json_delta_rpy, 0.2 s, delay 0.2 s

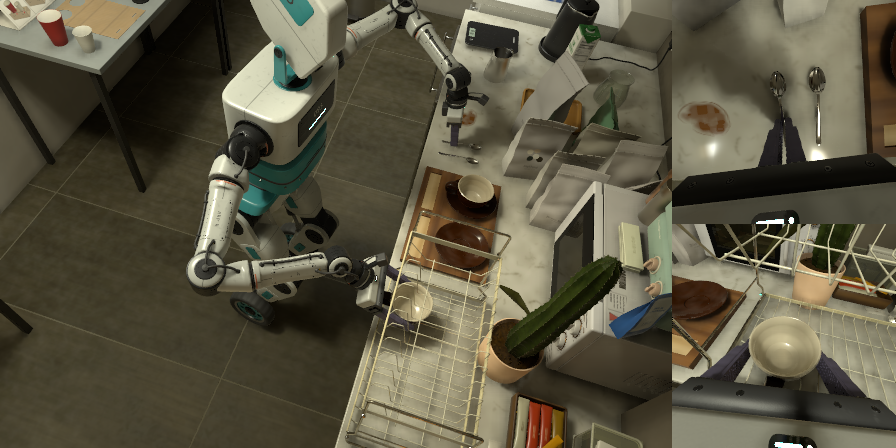R 586 -284 62, 75 24 -62, 30 -95 0, 105. L 481 398 14, 20 5 -98, 22 -98 0, 7. Base. Camera 608 -906 1238, -22 53 -82, 89 46 6

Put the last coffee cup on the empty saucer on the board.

{"right": {"position": {"x": -36.4, "y": 7.2, "z": 13.4}, "rotation": {"roll": -0.2, "pitch": 0.5, "yaw": 5.9}, "grip": 0.74}, "left": {"position": {"x": -2.5, "y": -8.4, "z": 12.6}, "rotation": {"roll": 0.0, "pitch": 0.0, "yaw": -5.2}, "grip": 0.00}}
